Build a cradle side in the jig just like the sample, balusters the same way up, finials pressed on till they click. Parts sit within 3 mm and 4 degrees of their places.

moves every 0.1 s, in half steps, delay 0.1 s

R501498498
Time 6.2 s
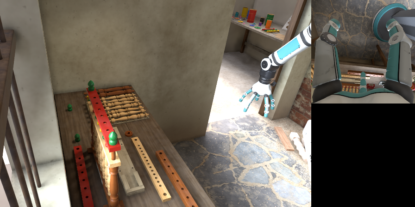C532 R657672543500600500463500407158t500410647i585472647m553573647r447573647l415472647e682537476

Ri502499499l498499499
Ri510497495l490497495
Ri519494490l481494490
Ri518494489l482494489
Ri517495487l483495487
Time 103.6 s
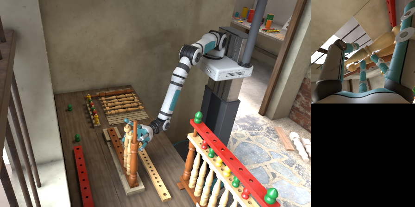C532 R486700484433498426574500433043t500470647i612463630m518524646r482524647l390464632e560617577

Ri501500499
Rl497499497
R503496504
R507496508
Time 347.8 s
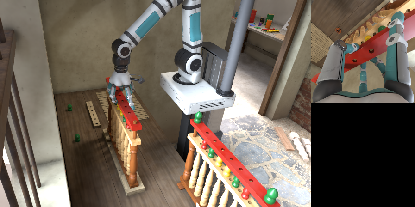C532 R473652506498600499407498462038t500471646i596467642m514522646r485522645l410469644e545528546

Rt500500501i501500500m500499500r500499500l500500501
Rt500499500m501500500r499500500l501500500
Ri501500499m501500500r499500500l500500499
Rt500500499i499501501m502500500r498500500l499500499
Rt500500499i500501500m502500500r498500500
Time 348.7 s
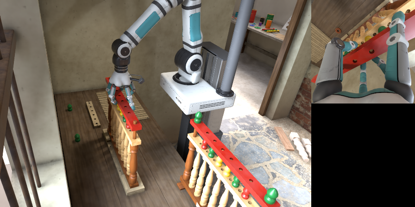C532 R473652506498600499407498462057t500462646i599467640m520529646r479529646l403467640e544528546

Ri506499495m501501500r499501500l490498493
Ri507498493l492498494
Ri507497494l494499495
hold
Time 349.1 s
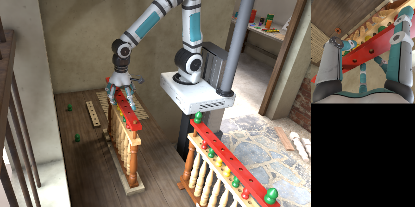C532 R473652506498600499407498462062t500461646i606466635m523532646r477532646l390464632e544528546

hold
R501490503i504499496
R499480502
R498464504
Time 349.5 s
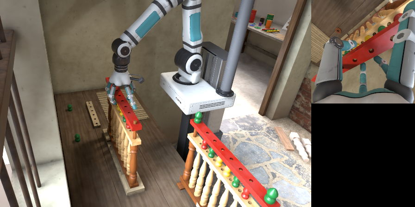C532 R473651506498600499407498462062t500461646i611464631m523532646r477532646l388464630e545528547

R494452504499500502500i503499497
R476452504497502505500
R453462500497502507500
R427478489495500511500
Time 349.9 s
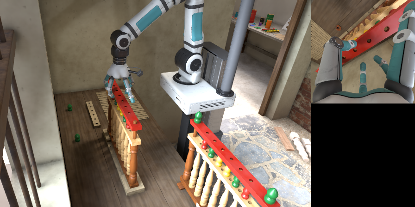C532 R469642506495600498407495463062t500461646i611464631m523532646r477531646l388464629e549527549

R412498480494498513500
R415528474497496510500
R425556475500496504500
R440578482503496499500
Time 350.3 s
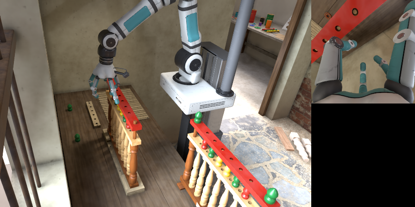C532 R451644501489599496408488461062t500461646i612464630m523532646r477531646l388464629e539529544

R451590492503498495500
R459596502503500493500
R462596506503500493500
R463596508503502493500
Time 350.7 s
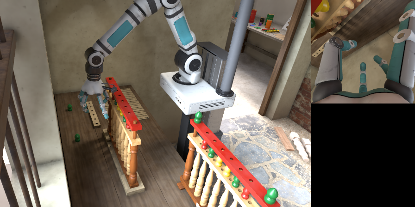C532 R440664499494600498408494460062t500461646i612464630m523532646r477531646l388464629e519537535

R464592509503502493500
R467582508503502495500
R471566508501502498500
R480546508500502500500
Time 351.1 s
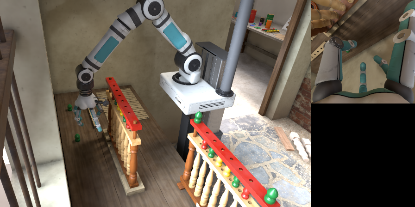C532 R433683501499600501408500461062t500461646i612464630m523532646r477531646l388464629e502548530

R488526505
R496510503500500500500
hold
hold
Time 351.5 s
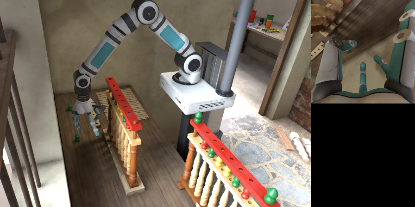C532 R430689501500600501407500462062t500461646i612464630m523532646r477531646l388464629e497553528

hold
hold
B500496500
B500484500
B501468500
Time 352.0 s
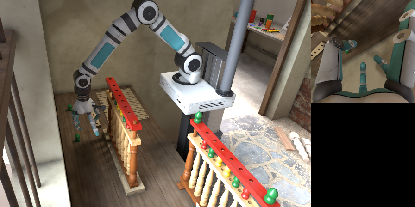C532 R430689502500600501408500462062t500461646i612464630m523532646r477531646l388464629e497553529

B502455500
B502448500
B501450500
B501459500
